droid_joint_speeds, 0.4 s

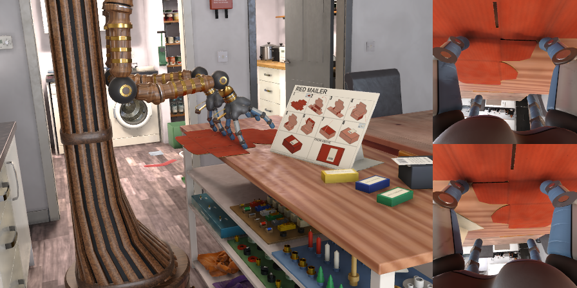R joints -18 -11 8 107 1 -65 -38, 592 -159 60, 51 9 -86, 55 74 40, 191, tips 0 -106 179, 105 0 179, 0 105 179, -105 0 179. L joints -9 -11 -11 107 -12 -67 -19, 570 98 59, 51 -1 -86, -65 64 -40, 188, tips 0 103 179, 105 0 179, 0 -105 179, -105 0 179. Torso joints 630. Base. Camera -42 -2086 512, 23 94 -24, 97 -25 -5

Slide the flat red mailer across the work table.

[0.00, -0.08, -0.01, 0.08, 0.01, -0.06, 0.01, 0.00, 0.000, 0.004, 0.001, 0.000, 0.000, 0.000, 0.000, 0.000, 0.000, 0.000, 0.000, 0.000, -0.02, -0.07, -0.03, 0.07, -0.03, -0.03, 0.03, 0.01, 0.000, 0.004, -0.001, 0.000, 0.000, 0.000, 0.000, 0.000, 0.000, 0.000, 0.000, 0.000, 0.000, 0.000, 0.000, 0.000]
